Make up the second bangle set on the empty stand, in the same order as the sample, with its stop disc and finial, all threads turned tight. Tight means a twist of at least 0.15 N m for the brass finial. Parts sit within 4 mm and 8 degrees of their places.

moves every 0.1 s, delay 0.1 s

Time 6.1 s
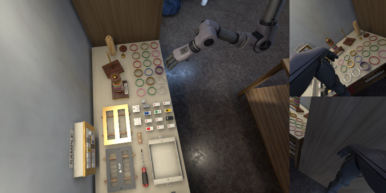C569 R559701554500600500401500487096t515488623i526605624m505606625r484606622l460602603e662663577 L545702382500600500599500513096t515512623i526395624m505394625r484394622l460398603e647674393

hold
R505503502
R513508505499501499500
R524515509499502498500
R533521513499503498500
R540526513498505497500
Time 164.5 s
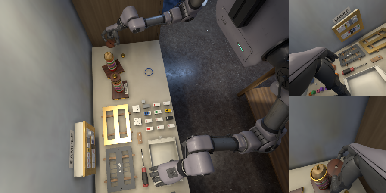C569 R446711420482587454411505546032t515514611i524578611m505544565r488542558l472539553e558674446 L520702244500600500595500530096t515512623i526395624m505394625r484394622l460398603e619674272

R496495493499493501500t503520495i499482494m500501499l500501499
R499498497500497500500r500500499
hold
hold
hold
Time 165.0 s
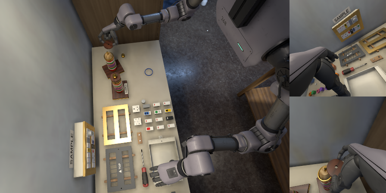C569 R444708416487587452406505534032t515514611i524578611m505545563r488542556l472540551e554673446 L520702244500600500595500530096t515512623i526395624m505394625r484394622l460398603e619674272

hold
R497501491500500499500
R495502481501500498500
R493503476501500498500
R494504479501500498500
R496505488
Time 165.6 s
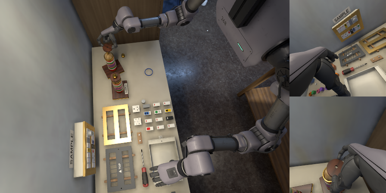C569 R442708410489587453406506534032t515514611i524578611m505545563r488543556l472540551e552676438 L520702244500600500595500530096t515512623i526395624m505394625r484394622l460398603e619674272

R499507496
R500509500
R501510500
R500511500
R500512500
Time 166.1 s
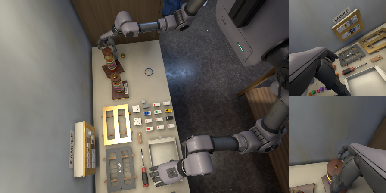C569 R442712407490588453406507534032t515514611i524578611m505545563r488543556l472540551e551677433 L520702244500600500595500530096t515512623i526395624m505394625r484394622l460398603e619674272

R500508500i498481493m500500499
hold
hold
R500499500t503515496i499485495
R500497501t501505499i500495499
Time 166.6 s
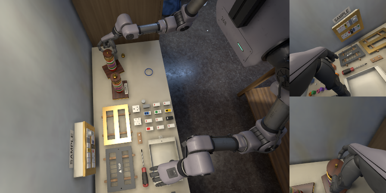C569 R442716407490588453406507534032t515514611i524578611m505545563r488542556l472540551e551678432 L520702244500600500595500530096t515512623i526395624m505394625r484394622l460398603e619674272

R501495501t500500501i500500501
R501495503t500499501i500501501
R502496508t499498502i500501502
R503496513t499496504i500504504m500499503r500499502l500499502
R505496519t500493508i500505508m500499506r500499505l501498505
